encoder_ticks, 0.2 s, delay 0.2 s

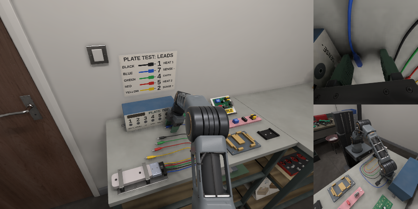R joints 13 40 77 16 65 -121, 597 -78 20, 4 24 -97, -98 -18 -8, 54. Torso joints 389. Base. Camera 26 146 586, 80 -19 -56, -24 -97 0
2197,2500,2924,2225,2790,676,54,389,0,0,2048

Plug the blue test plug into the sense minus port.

2192,2524,2890,2195,2845,706,54,389,0,0,2048
